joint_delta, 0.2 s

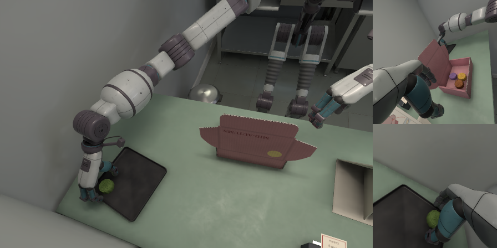R joints 98 38 -37 39 51 -63 -3, 992 -596 919, -1 0 -100, 99 -14 -1, 78, tips 22 9 153, 30 107 154, 6 107 154. L joints 104 52 -61 127 72 -70 29, 632 61 1091, 9 -10 -99, -70 70 -14, 70, tips 21 -13 153, 30 -103 154, 6 -103 154. Torso joints 413. Base. Camera 1103 -133 1654, -49 -30 -82, -33 93 -14

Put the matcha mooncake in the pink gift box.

R476520505549501488522501t500499500i500500500m500500500 L500500500501500500500501t500500500i500500500m500500500 B500500500
